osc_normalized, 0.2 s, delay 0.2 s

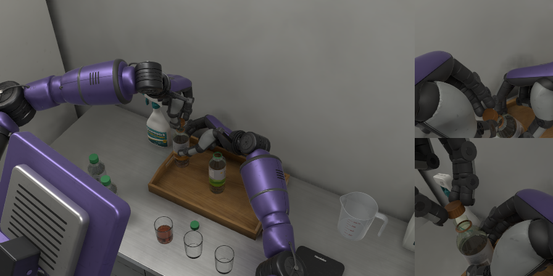R 890 139 122, -41 71 -57, 87 50 0, 54, tips 27 41 217, 42 121 219, 11 122 219, -18 75 98, -39 73 89. L 886 145 260, 0 -1 -100, -98 -18 0, 22, tips 27 -57 217, 42 -106 219, 11 -104 219, -18 -75 98, -39 -73 89. Camera -192 -586 1491, 61 34 -72, 49 -87 0

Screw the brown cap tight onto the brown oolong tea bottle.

[0.000, 0.000, 0.000, 0.000, 0.000, 0.000, 0.53, 0.000, 0.000, 0.000, 0.000, 0.000, 0.000, 0.000, 0.000, 0.000, 0.000, 0.000, 0.000, 0.000, 0.000, 0.000, 0.000, 0.000, 0.000, 0.000, 0.000, 0.000, 0.92, -0.001, 0.020, 0.008, 0.000, 0.000, 0.000, -0.004, -0.006, 0.004, 0.000, 0.000, 0.000, 0.000, 0.000, 0.000]
